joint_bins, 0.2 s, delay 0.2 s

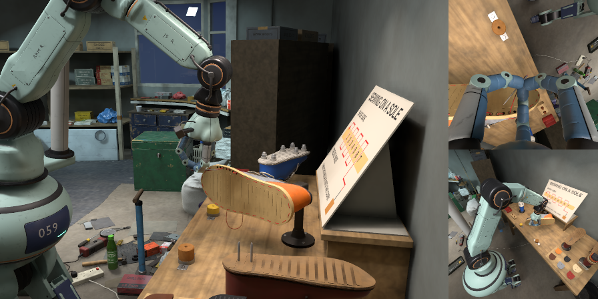R joints -15 25 96 4 64 -123, 425 143 217, -24 3 -97, -70 69 20, 0, tips 0 -7 134, 5 6 132, -7 4 134. Torso joints 278. Base. Camera 875 -725 505, -38 89 -23, 92 39 0

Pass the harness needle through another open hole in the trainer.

129 131 126 132 129 109 0 128 128 128 128 128 128 128 128 128 128 128 128 128
